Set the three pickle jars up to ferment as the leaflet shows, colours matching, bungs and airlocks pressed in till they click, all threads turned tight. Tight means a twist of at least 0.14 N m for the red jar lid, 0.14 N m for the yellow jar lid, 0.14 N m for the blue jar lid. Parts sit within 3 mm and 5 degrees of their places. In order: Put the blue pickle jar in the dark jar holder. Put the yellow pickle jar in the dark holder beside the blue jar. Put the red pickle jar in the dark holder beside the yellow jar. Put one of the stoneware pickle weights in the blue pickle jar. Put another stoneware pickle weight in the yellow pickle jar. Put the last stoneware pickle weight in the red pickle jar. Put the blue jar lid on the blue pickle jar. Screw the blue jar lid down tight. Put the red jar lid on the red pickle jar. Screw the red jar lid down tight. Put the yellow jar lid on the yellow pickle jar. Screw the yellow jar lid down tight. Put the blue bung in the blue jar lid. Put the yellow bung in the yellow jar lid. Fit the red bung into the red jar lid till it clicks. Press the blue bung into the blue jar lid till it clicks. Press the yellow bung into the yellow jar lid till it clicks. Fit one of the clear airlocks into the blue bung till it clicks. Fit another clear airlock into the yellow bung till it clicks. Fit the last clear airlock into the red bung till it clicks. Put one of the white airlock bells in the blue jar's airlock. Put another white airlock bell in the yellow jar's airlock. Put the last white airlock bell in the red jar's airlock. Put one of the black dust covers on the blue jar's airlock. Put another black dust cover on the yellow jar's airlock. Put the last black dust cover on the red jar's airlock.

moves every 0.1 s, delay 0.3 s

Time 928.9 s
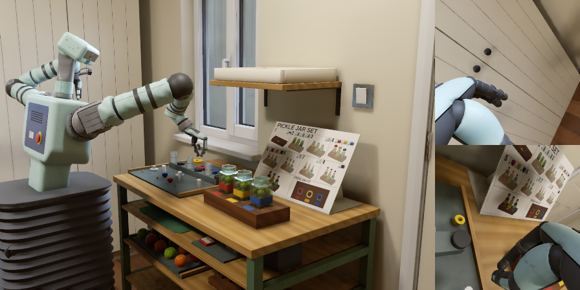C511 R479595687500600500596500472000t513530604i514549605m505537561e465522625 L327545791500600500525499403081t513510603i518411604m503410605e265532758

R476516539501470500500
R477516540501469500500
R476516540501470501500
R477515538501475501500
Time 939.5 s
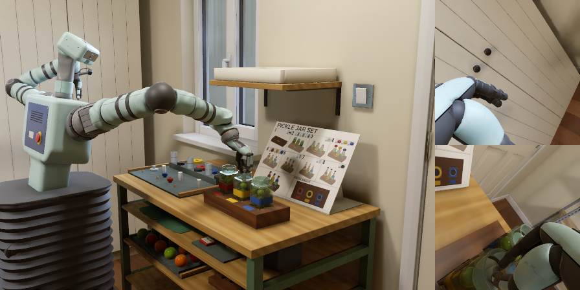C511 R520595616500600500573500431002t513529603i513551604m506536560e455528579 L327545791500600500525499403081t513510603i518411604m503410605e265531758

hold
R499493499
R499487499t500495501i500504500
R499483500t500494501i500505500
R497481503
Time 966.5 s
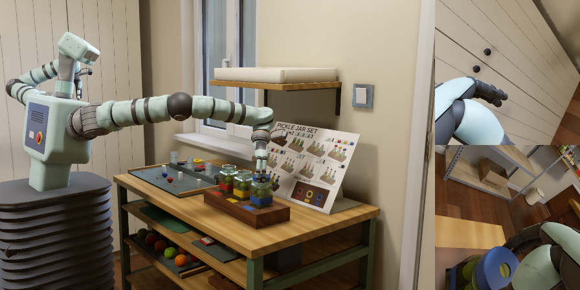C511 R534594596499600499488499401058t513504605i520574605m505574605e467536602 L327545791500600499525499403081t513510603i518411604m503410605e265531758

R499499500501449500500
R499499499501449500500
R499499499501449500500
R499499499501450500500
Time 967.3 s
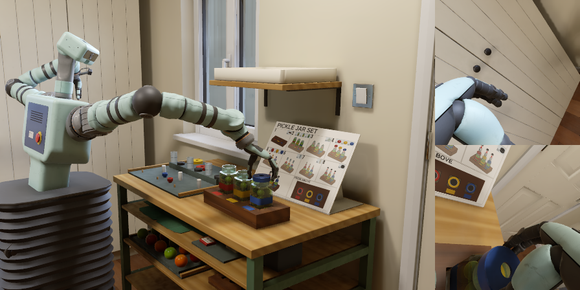C511 R533594596500600499599500488062t513502605i520576605m506577605e447530569 L327545791500600500525499403081t513510603i518411604m503410605e265531758

Rt499498500i500496500m499500500
R499499499500501500500t500503500i500499500m500498500
R499499499500506500500t501515499i500494500m500493499
R499499499500522500500t501526497i499489499m500488498
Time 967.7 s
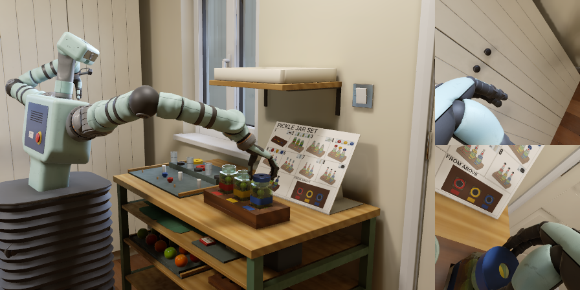C511 R533594596500600500600500505055t513505605i520572605m505573605e445529567 L327545791500600500525499403081t513510603i518411604m503410605e265531758

R499499499500539500500t502528496i499487499m500487498
R499499500500548499500t502528495i499485498m500485497
R500498500499551499500e523501527
R500498500499552500500
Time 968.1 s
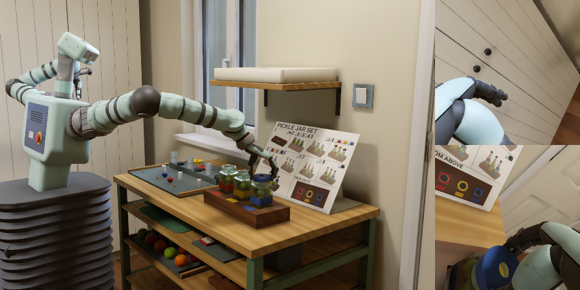C511 R533594596499600500598501482052t513508605i520572605m505572605e446530568 L327545791500600500525500403081t513510603i518411604m503410605e265531758

R500498500499552500500
R499498499499552500500
R499498499499552500500
R499498500499552500500
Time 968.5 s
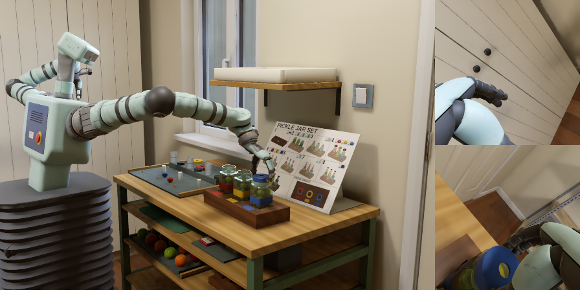C511 R534594596500600501557501418051t513507605i521570605m505571605e455530578 L327545791500600500525500403081t513510603i518411604m503410605e265531758

R499497500499548500500
R499497501499529500500
Rt504529494
R498497500499502499500
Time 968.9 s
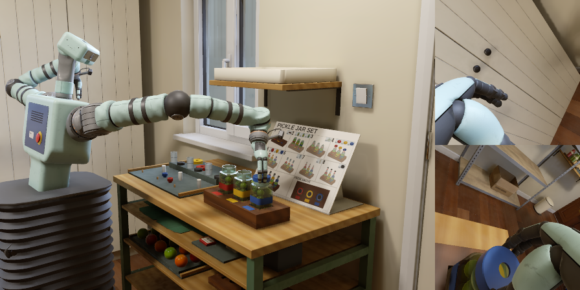C511 R534594596500600501481501402051t512507605i521570605m505571605e466535597 L327545791500600500525500403081t513510603i518411604m503410605e265532758

Rt504528495i497486499
R498498499500500500500t503526496i497487499m500487498
Rt502523496i497488499m500488498
R499497500t502521497i498489499m500489498
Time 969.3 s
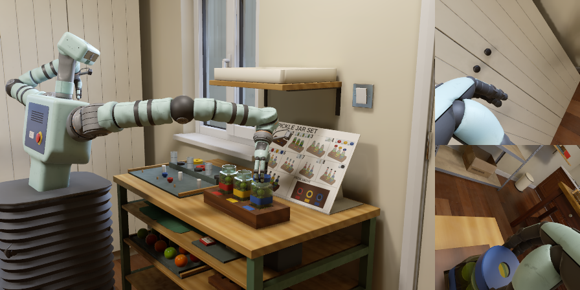C511 R534594596500600500465500406051t513507605i521571605m505571605e469539606 L327544791500600500525500403081t513510603i518411604m503410605e265532758

Rt501516499i499492500m500492499
Rt500505500i500497500m500497500
Rt500499500i501500500m500501500
Rt500499500i500501500m500501500
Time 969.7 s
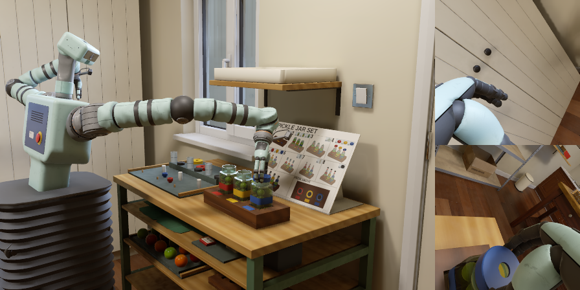C511 R534594596500600500465500406051t514507605i520571605m505571605e469539607 L327545791500600500525499403081t513510603i518411604m503410605e265532758

Rt500499500i500502500m500502500
Rt500498500i500502500m500502500
Rt500495500i500505500m500505500
Rt500496500m501505500
Rt499498500i500502500
Rt499500500m501500500
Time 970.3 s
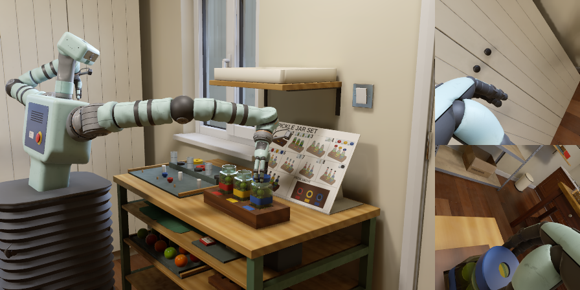C511 R534594596500600500465500406058t514504605i520574605m505575605e469539607 L327545791500600500525499403081t513510603i518411604m503410605e265532758

R498498499500496500500i500499500m500498500
R498499499500478500500t500501500
R498499499500459500500
R498498499500451500500
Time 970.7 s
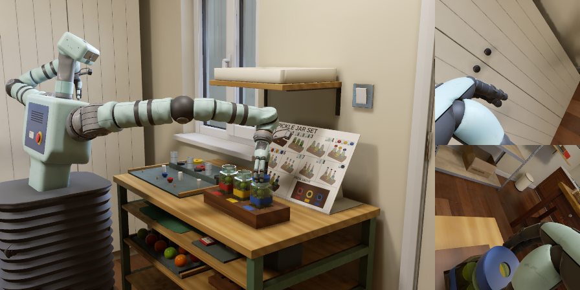C511 R534594596500600500466500406064t513501605i520577605m506578605e469539607 L327545791500600500525499403081t513510603i518411604m503410605e265532758

R498498500501449500500
R499499500501449500500
R499499500501449500500
R499499500501449501500
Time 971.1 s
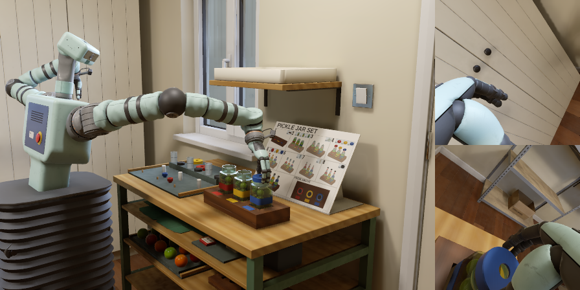C511 R534594596500600499527499404062t513502605i520577605m505577605e462532590 L327545791500600500525499403081t513510603i518411604m503410605e265532758

R499498499501449500500
R498498499501449500500
R498499498501452500500t500501500i500497500m500497500
R500498498501470499500t500507500i500495500m500495500
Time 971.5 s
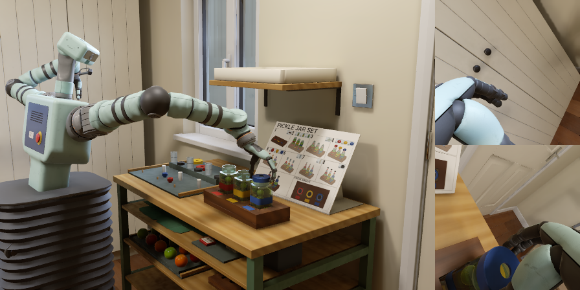C511 R534594596499600499587500451062t513502605i520577605m505577605e451530574 L327545791500600500525499403081t513510603i518411604m503410605e265531758

R501497498501490499500t500509500m500495500
Rt500503500i500495500m500495500
Rt500499500i500499500m500499500
R499499499500502500500t500510500i499495500m500495499
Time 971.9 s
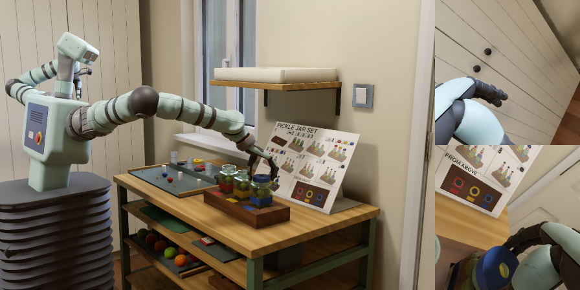C511 R533594596500600500600500505056t513505605i520573605m505574606e445530567 L327544791500600500525500403081t513510603i518411604m503410605e265531758

R499499499500506500500t501522498i499491500m500491498
R499499500500522500500t501529495i499487499m500487497
R499499500500540500500
R500498500500548500500t502528494i498485498m500486497
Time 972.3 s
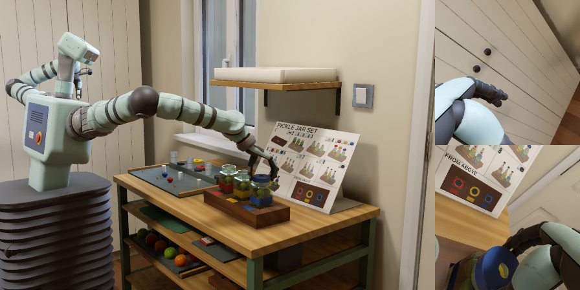C511 R533594596500600500600500503053t513506605i520571605m505572605e445530567 L327545791500600500525499403081t513510603i518411604m503410605e265531758

R500498500500551500500t502527495m500485497e524502527
R500498500499552499500
R500498499499552499500i498487498m500486497
R499498499499552500500t503525496i499488499m500488498e527504545
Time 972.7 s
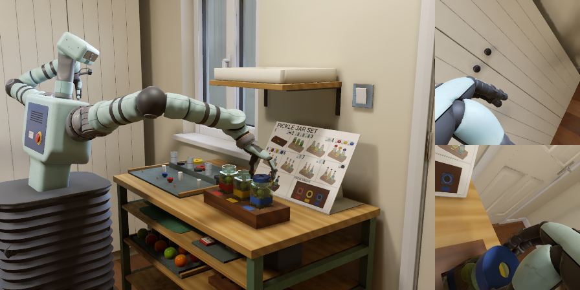C511 R533594596499600501584501446051t512508605i521571605m505571605e449530571 L327545791500600500525499403081t513510603i518411604m503410605e265531758

R499498500499552501500t503523497i499490499m500489498
R499497500499552500500t502521497i499491499m500490498
R499497500499548500500t502520498m500491499
R499497501499529500500t502519498
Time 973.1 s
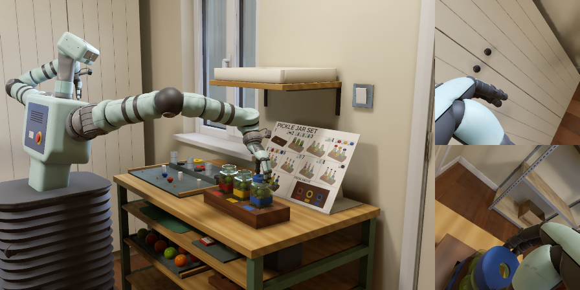C511 R534595596500600501520501402051t512507605i521570605m505571605e460532587 L327545791500600500525500403081t513510603i518411604m503410605e265531758

Rt503522497i498490499m500489498
Rt503526496i498488499m500487498
Rt503527495i498487499m500487497
hold
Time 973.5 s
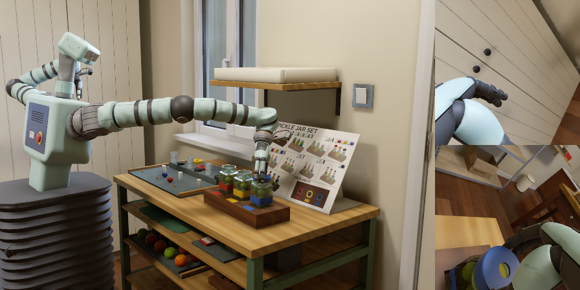C511 R534595596500600500465500406051t512507605i521571605m505571605e469539606 L327545791500600500525500403081t513510603i518411604m503410605e265532758

hold
R498497500500501499500t502525496
R498496500t502523497i498488499m500488498
Rt502522497
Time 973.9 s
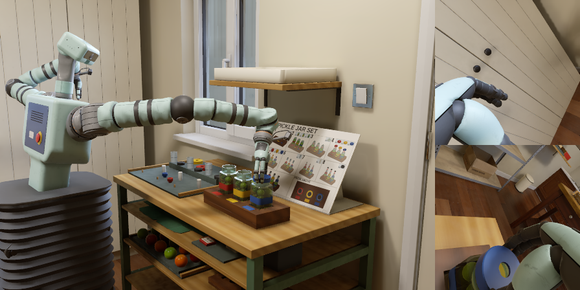C511 R534595596500600500466500406051t513507605i520571605m505571605e469539607 L327545791500600500525500403081t513510603i518411604m503410605e265531758

Rt502520497i499489499m500489498
Ri499490499m500490498
Rt502519498
Rt501510500i499495500m500495500
Rt499500500i499500500m500499500
Rt500499500i500501500m500501500
Rt500499500i500502500m500502500
Rt500499500i500502500m500502500
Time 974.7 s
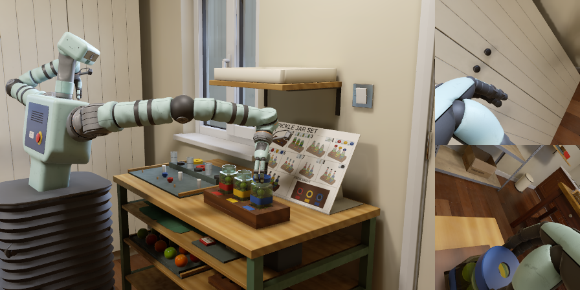C511 R534595596500600500465500406052t513506605i520571605m505572605e469539607 L327545791500600500525500403081t513510603i518411604m503410605e265531758

Rt500498500i500503500m500503500
Rt500496500i500505500m500505500
Rt500497500i500503500
Ri500501500m500501500
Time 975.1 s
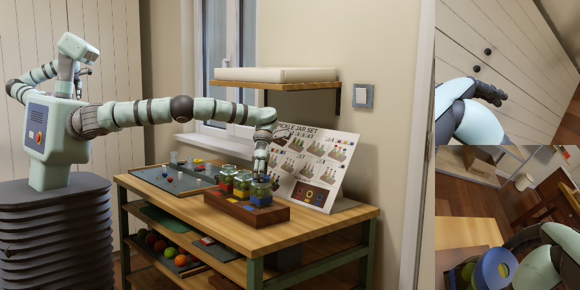C511 R534594596500600500465500406057t513504605i520574605m505575606e469539607 L327545791500600500525499403081t513510603i518411604m503410605e265531758

hold
R498498499500488501500m500498500
R498498499500467501500t500501500
R498498499500454500500
R498498500501450500500
R499498500501449500500
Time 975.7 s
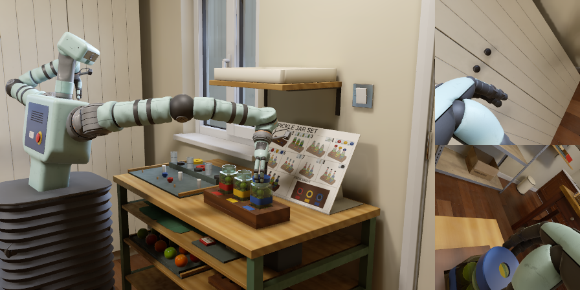C511 R534594596500600500472500404063t513501605i520577605m505577606e468537604 L327545791500600500525499403081t513510603i518411604m503410605e265531758

R499499500501449500500
R499499500501449500500
R499498500501449500500
R498498499501449500500
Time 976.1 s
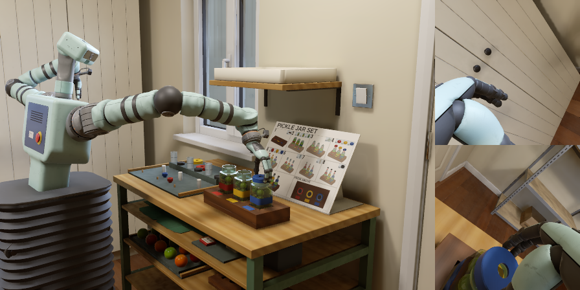C511 R533594596500600499545499411062t513502605i520577605m505577606e458530584 L327545791500600500525499403081t513510603i518411604m503410605e265531758

R499498498502449501500
R500498498501461500500t500504500i500495500m500495500
R500498498501481499500
Rt500504500i500495500m500495500
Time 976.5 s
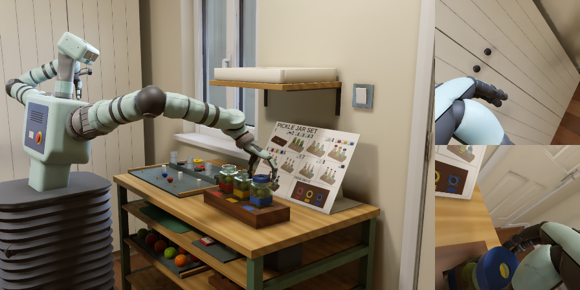C511 R533594596500600499595500469062t513502605i520577605m505577606e447530569 L327545791500600500525499403081t513510603i518411604m503410605e265531758

Rt500504500i500495500m501500500
R499498500t500501500i500499500m500499500
R499498500500503499500t500511500i499495500m500494499
R499498500500514500500t501521498i499490500m500489498
